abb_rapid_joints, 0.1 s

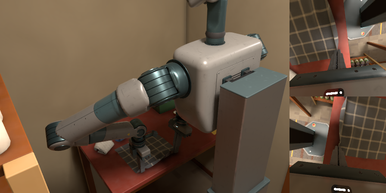R joints 50 26 -109 126 -145 73 17, 290 -15 23, 1 23 -97, 100 3 1, 2. L joints 53 46 -112 133 -144 76 6, 290 208 23, 1 0 -100, -100 4 -1, 2. Torso joints 874. Base. Camera -520 660 980, 73 -46 -50, -56 -82 -7
T_ROB_R: MoveAbsJ [50.3,25.8,-108.7,125.7,-144.8,73.1,17.5], vmax, fine, tool0;
T_ROB_R: g_MoveTo 1.8;
T_ROB_L: MoveAbsJ [52.8,46.2,-112.2,132.7,-144.5,76.4,6.5], vmax, fine, tool0;
T_ROB_L: g_MoveTo 2.3;
Set_torso [874.4];
Set_base [0.0,0.0,0.0];

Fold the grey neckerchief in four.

T_ROB_R: MoveAbsJ [53.9,26.0,-106.8,126.4,-136.4,72.4,15.6], vmax, fine, tool0;
T_ROB_R: g_MoveTo 0.0;
T_ROB_L: MoveAbsJ [57.3,46.3,-111.4,133.7,-135.8,76.6,4.7], vmax, fine, tool0;
T_ROB_L: g_MoveTo 4.1;
